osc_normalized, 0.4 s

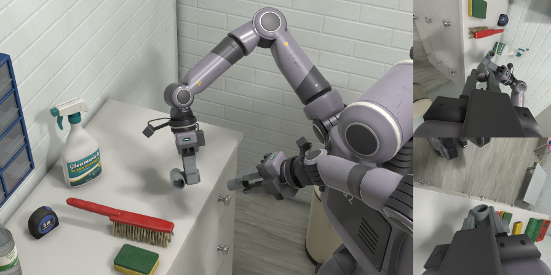R 405 -327 125, 6 50 -86, 24 83 50, 32. L 337 -167 227, 49 -64 -59, 36 -47 81, 26. Camera 869 820 1325, -31 -69 -65, -92 40 0

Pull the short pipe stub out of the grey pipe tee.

[0.001, -0.180, -0.046, -0.165, -0.183, 0.376, 0.54, 0.000, 0.000, 0.000, 0.000, 0.000, 0.000, 0.99]
